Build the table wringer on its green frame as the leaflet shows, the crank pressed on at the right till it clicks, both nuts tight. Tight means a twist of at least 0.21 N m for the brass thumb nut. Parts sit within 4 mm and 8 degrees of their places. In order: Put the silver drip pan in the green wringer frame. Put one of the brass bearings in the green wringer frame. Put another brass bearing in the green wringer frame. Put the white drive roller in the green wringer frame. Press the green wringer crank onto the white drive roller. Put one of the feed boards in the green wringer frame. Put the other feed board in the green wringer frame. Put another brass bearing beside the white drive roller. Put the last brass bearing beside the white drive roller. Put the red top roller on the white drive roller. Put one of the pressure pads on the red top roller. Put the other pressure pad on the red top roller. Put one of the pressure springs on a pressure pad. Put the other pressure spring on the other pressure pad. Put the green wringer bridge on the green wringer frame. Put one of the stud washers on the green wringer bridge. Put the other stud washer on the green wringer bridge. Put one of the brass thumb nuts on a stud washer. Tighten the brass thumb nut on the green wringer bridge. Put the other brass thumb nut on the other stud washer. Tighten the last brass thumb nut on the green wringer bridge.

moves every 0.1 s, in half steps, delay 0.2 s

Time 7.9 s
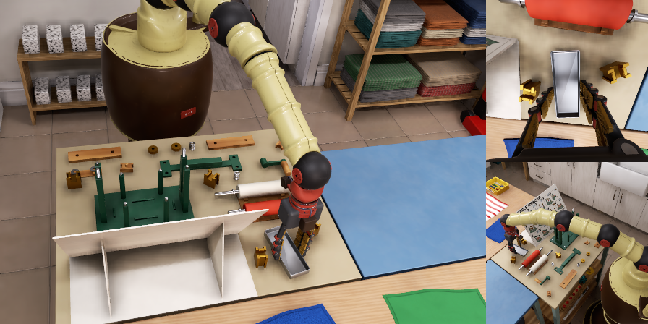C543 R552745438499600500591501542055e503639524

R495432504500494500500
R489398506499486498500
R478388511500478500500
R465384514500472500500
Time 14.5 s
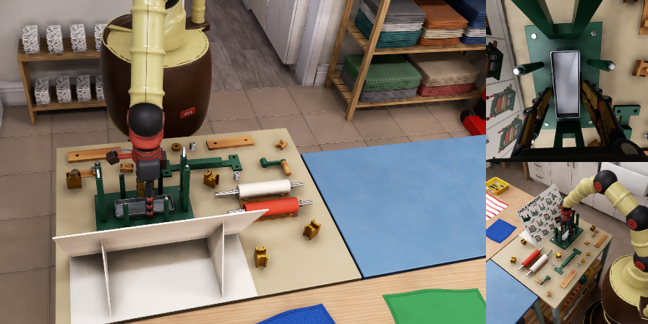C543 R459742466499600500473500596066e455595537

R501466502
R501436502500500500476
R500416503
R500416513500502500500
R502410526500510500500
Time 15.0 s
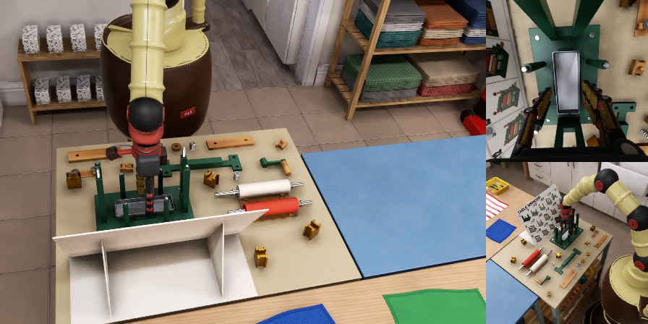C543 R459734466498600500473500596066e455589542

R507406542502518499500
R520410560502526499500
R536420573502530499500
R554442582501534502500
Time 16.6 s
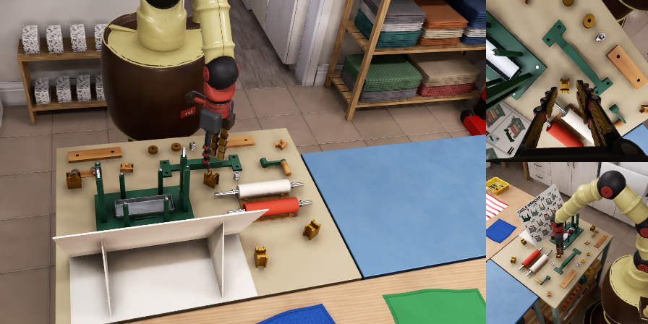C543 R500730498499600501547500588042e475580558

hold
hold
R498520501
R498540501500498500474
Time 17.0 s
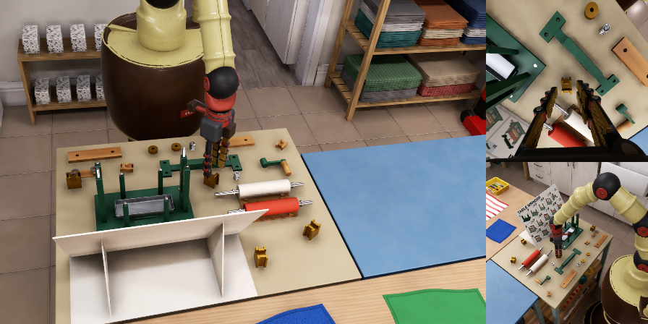C543 R500733497499600500549500587042e475581557

R498542501
R500526500
R498510504499500498500
R498502504
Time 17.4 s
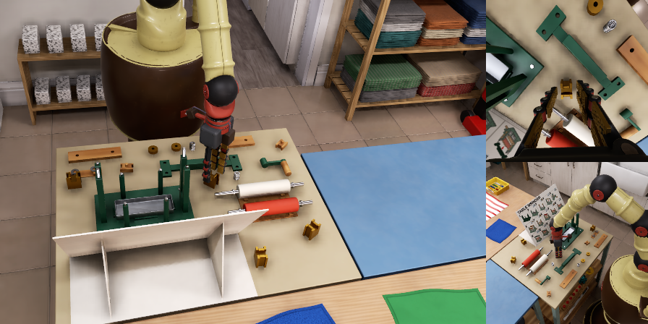C543 R500740496499600500548500588041e477586553

hold
hold
hold
hold
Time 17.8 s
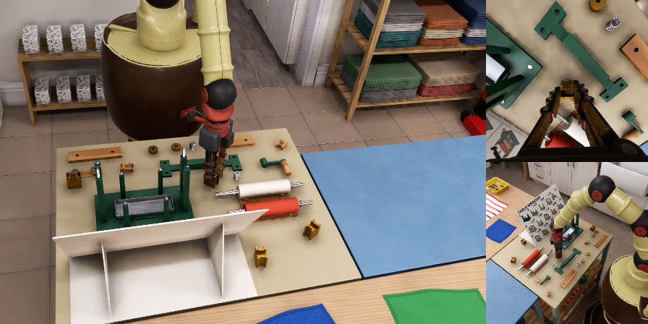C543 R500741497500600500548500588025e477586553

R498470501500502500500
R497442500500506500500
R495412494500518500500
R489398488500528500500
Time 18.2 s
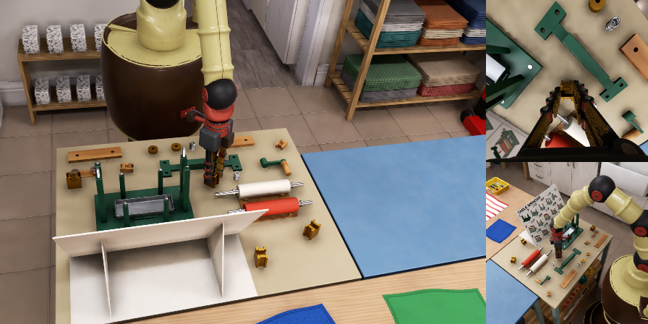C543 R500738496500600500549500587025e476583555

R484392479500534500500
R478394474500538500500
R473398465500542500500
R471400462500544500500
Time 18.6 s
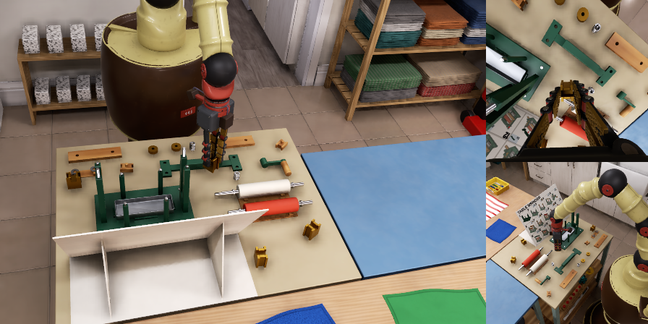C543 R497718493500600500565500576025e470574564

R467404457500544500500
R467406453500542500500
R463412451500540500500
R461424449500536500500
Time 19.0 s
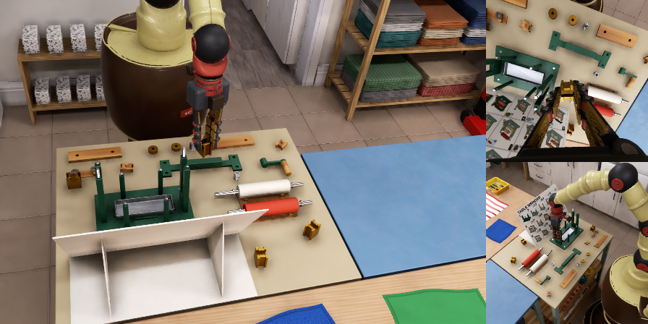C543 R491698485500600499585500552025e465569568

R464456452500528500500
R470490460500520500500
R483522478
R495534494498504501500
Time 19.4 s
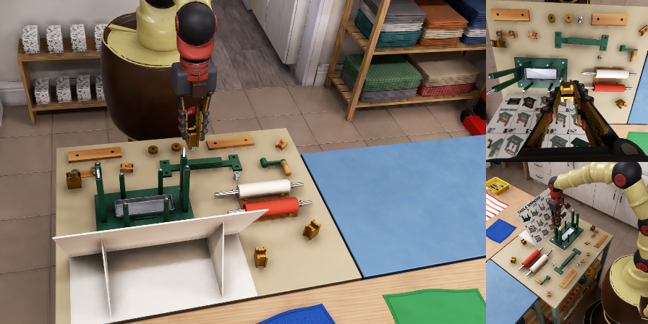C543 R483687475501600500595499531025e462569564

R499536506
R500524507
R501516504
R500512503
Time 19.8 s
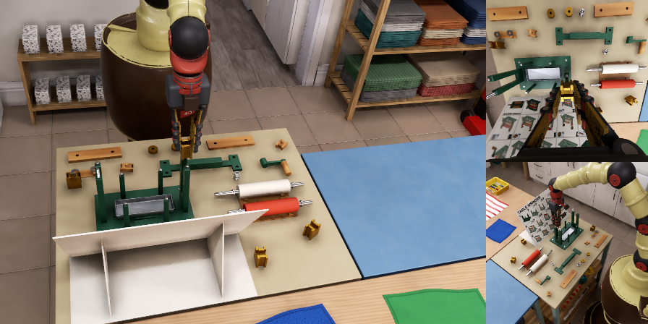C543 R482694472500600500596500527025e462572561

R500508503
R500500503
hold
hold
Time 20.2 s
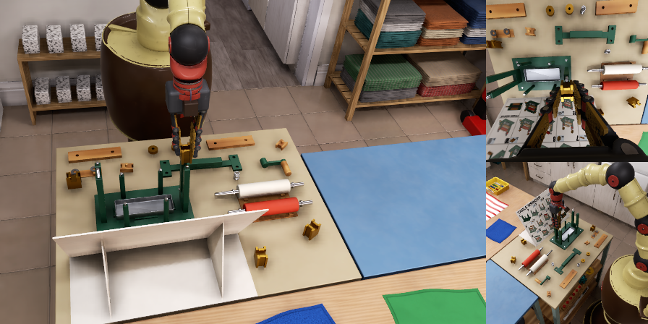C543 R482697472500600500596500527025e462572560

hold
hold
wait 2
R501496504
R501500504
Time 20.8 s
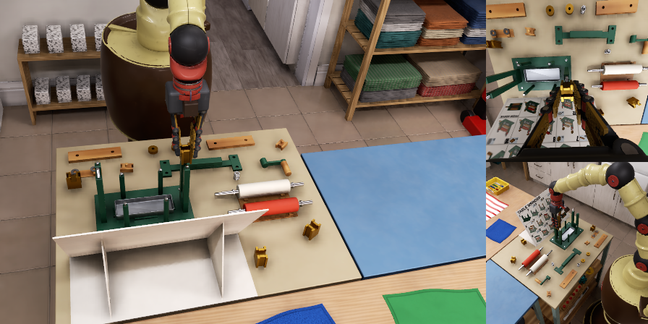C543 R482697472500600500596500528025e462572560

R501504504501500502500
R501506504
R500506503
R500504503
R501504504
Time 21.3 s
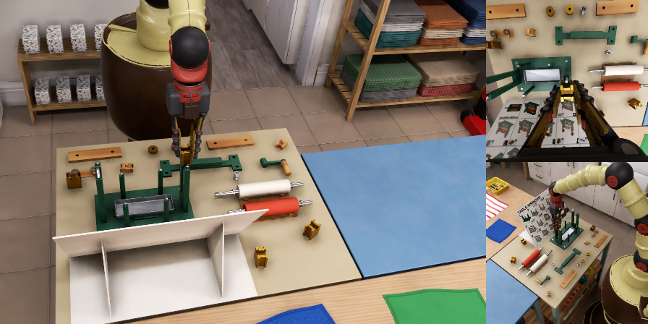C543 R482699473499600501596500528025e463573559

R501504504
R501502504
hold
hold
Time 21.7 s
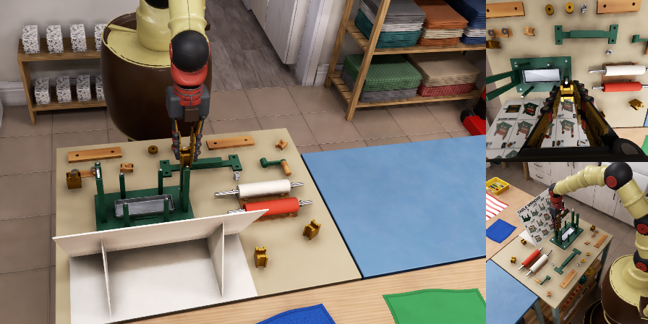C543 R482701473500600500596500528025e463574559

hold
R500518503
R500542503
R500562503
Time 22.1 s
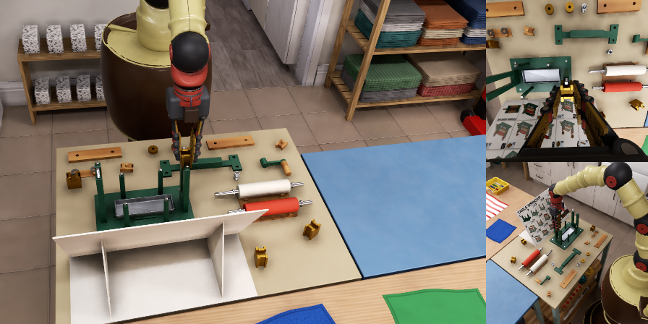C543 R482702473500600500596500528025e463574558

R501566504
R501568504
R499564506
R499556506
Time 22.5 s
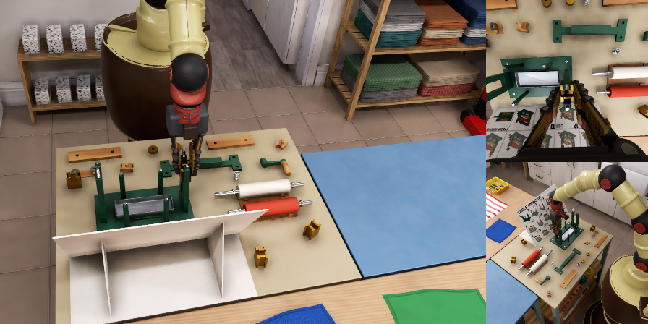C543 R482716472500600501596500528025e465580552

R499544506
R501530504
R501520504
hold
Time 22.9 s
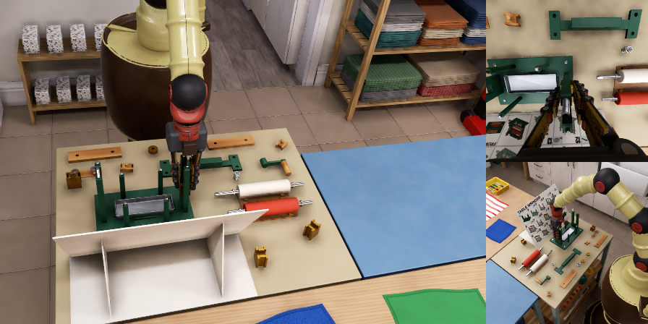C543 R482727472500600500596500528025e466585547

R500502503500500500515
R498496504500500500510
hold
hold
R501496504
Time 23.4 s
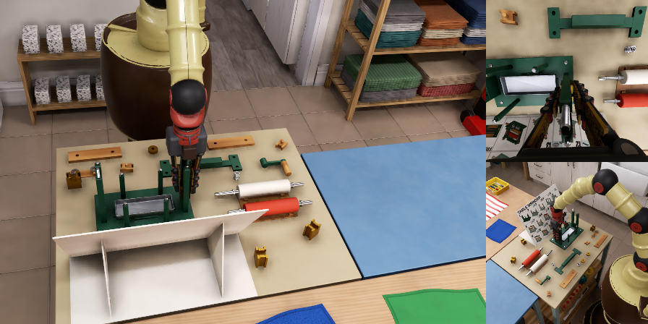C543 R482729472500600500596500527025e466586546

hold
hold
hold
hold
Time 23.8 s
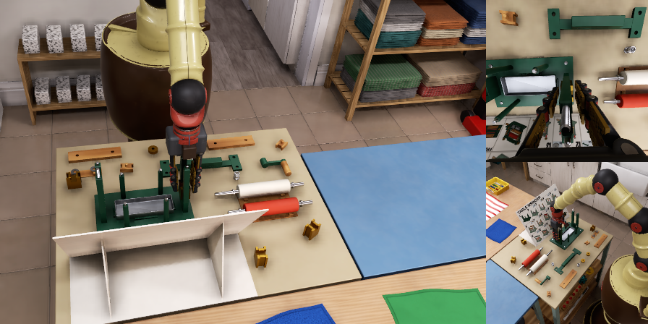C543 R482729473500600500596500528035e466586546

R500468503
R500438503
R501414502
R501410504
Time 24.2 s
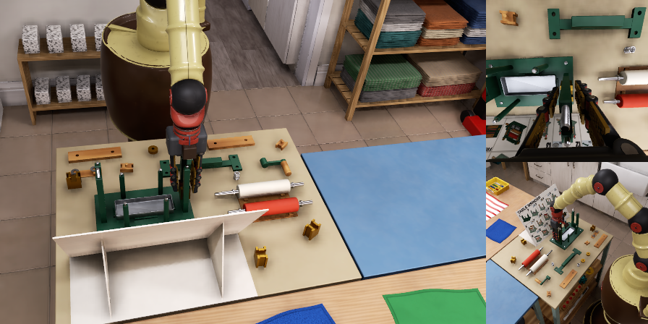C543 R482725472500600500596500528035e465583549

R500406503
R500406503500500500507
R498408501
R492416503501496502500
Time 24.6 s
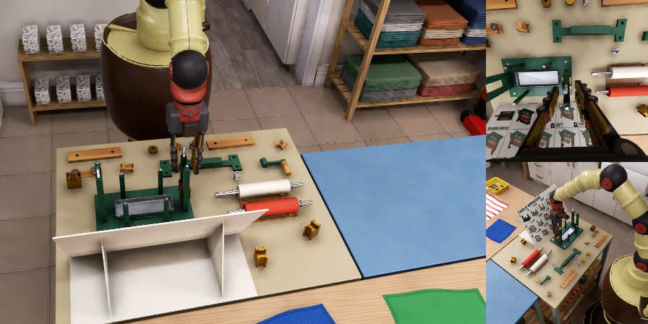C543 R482707473500600500596500528035e463575557

R466440508501484502500
R434468512500472500500
R408498517502460499500
R396518518500452500500
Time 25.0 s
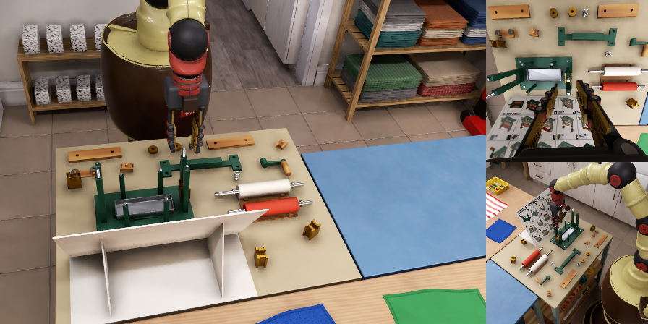C543 R478692473499600499594501535042e459570564

R393532518501446502500
R396538518500442503500
R402542519500438503500
R404542520498438501500
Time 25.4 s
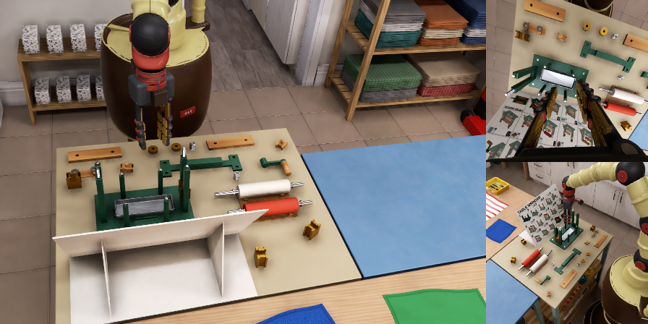C543 R456697477500600500576500565042e451570564

R405544517498438501500
R406548518500438503500
R408552517500438503500
R409556516500438503500
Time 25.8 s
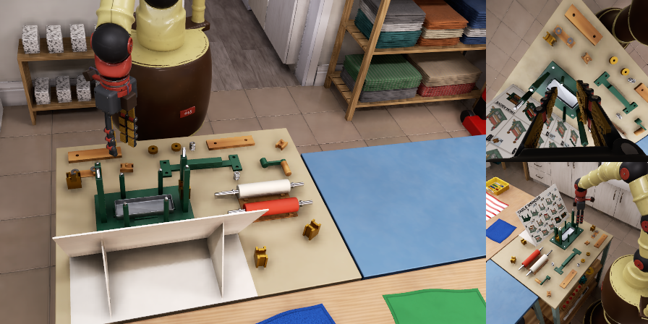C543 R436707480500600500540500592042e443572561

R409562516498442501500
R414564515498446501500
R426566516500454503500
R444562512500464503500
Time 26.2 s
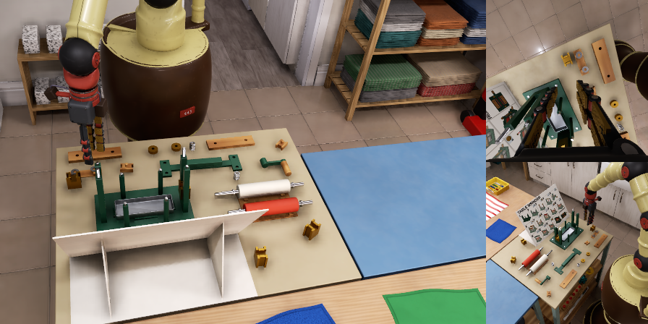C543 R417720483500600500498500600042e433578556

R466548508498476501500
R484530505498486501500
R497512502
hold
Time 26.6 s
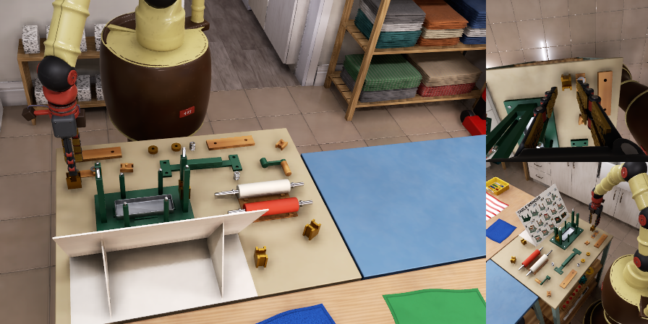C543 R406732485500600500475500597042e428584551

hold
hold
R498520501
R500540500500498500474
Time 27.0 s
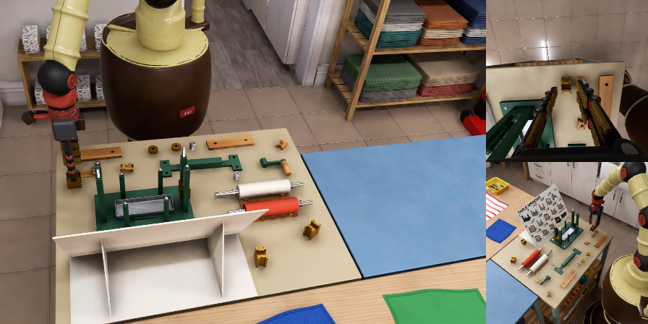C543 R406733485499600500474500596042e428584551

R501544502
R500526500
R500510503
hold
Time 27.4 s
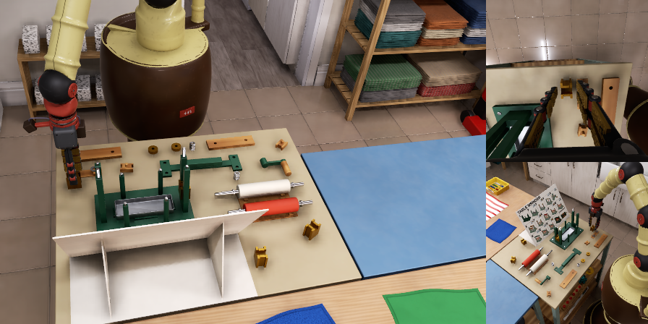C543 R406740485499600501473499596039e427589547

hold
hold
hold
hold
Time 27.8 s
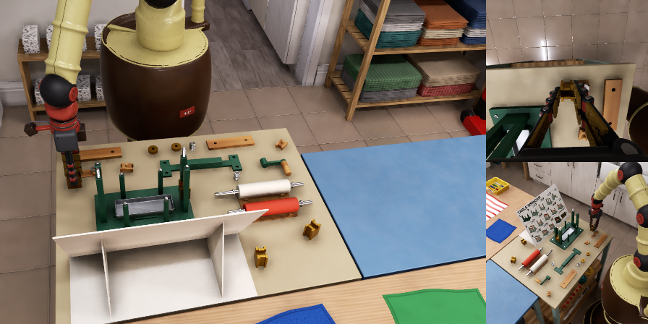C543 R406741485499600500473500596025e427590547

hold
R500494500
hold
hold
hold
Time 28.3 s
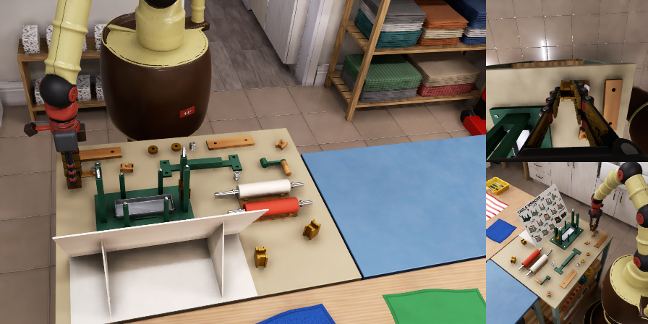C543 R406741485499600500473500596025e427590546

R502468503500506500500
R503436500500514500500
R508408491498532501500
R516398488500550500500
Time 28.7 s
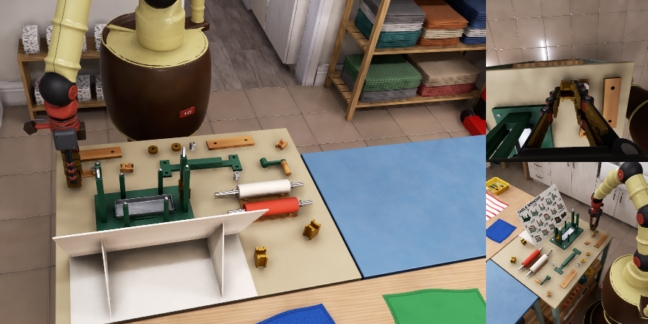C543 R406736484499600500477500597025e428586549

R523400480500558500500
R525410476500562500500
R527420472502562499500
R528424471500562497500
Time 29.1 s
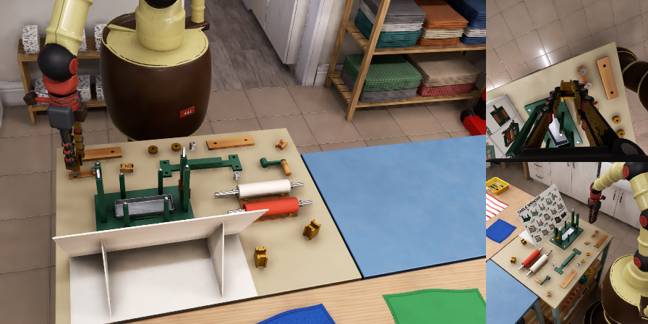C543 R411717481499600500516500599025e432578556

R528428471499562498500
R531430471500562500500
R536430468500562500500
R538432464500562500500
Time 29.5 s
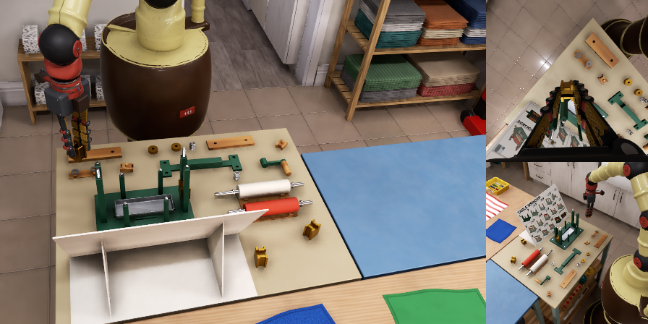C543 R417702474499600500558500582025e436574559

R543434460499562498500
R546436455499560498500
R548454454500554500500
R545478456500544500500
